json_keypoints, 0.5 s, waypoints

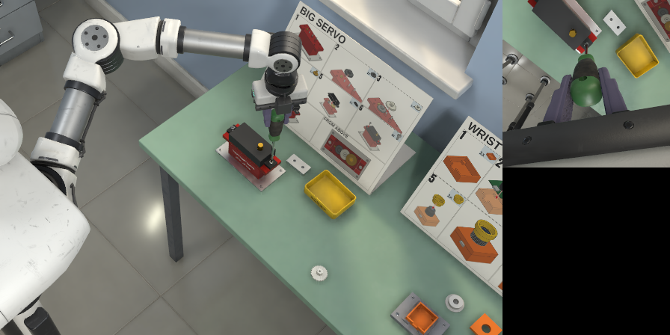R 785 -119 251, 2 0 -100, 81 -59 1, 31. Camera 7 -647 1494, 43 33 -84, 66 -75 5
{"arm": {"points": [783.0, -119.7, 370.6, 764.6, -104.3, 250.3, 805.8, -134.4, 250.9]}}

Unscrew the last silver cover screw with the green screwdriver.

{"arm": {"points": [783.5, -118.6, 380.4, 764.0, -116.0, 260.2, 805.4, -120.1, 260.6]}}
